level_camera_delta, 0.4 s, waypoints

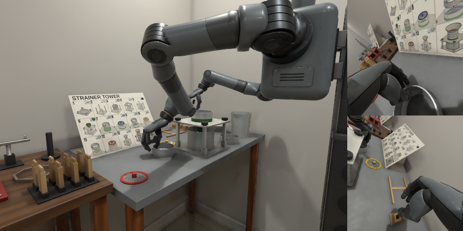R 130 153 1277, 2 100 0, -99 2 -11, 24, tips 17 27 124, 25 67 125, 6 66 124, -13 40 67. L -96 274 856, -1 100 -3, 94 2 34, 15, tips 17 -31 124, 25 -62 125, 6 -62 125, -13 -40 67. Base. Camera 312, 0 15 99, 100 0 0

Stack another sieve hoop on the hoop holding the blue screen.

R500500500500500500501t500500500i500501500m500501500r500500500 L500500500500500500485t500492500i499510500m500508500r500500500 B500500500
